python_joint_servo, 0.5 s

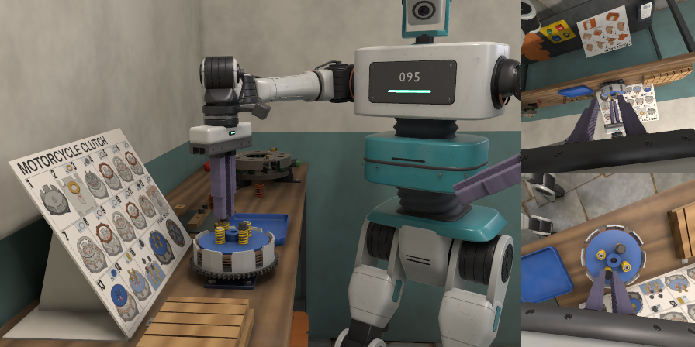R joints 86 24 -76 65 -99 100 -55, 581 -174 939, 0 -1 -100, 100 8 0, 13. L joints 4 47 16 121 101 -82 -41, 415 216 998, 33 -80 -50, 92 38 0, 40. Torso joints 343. Base. Camera 1229 463 1196, -75 -63 -20, -64 77 -2
right.servo_j([1.500, 0.416, -1.329, 1.136, -1.725, 1.740, -0.957])
right.gripper.move(0.013)
left.servo_j([0.072, 0.814, 0.283, 2.110, 1.756, -1.436, -0.710])
left.gripper.move(0.040)
torso.move(0.343)
base.move(0.000, 0.000, 0.000)

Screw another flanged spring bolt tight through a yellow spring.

right.servo_j([1.470, 0.410, -1.278, 1.140, -1.771, 1.761, 0.190])
right.gripper.move(0.000)
left.servo_j([0.071, 0.813, 0.283, 2.109, 1.754, -1.436, -0.711])
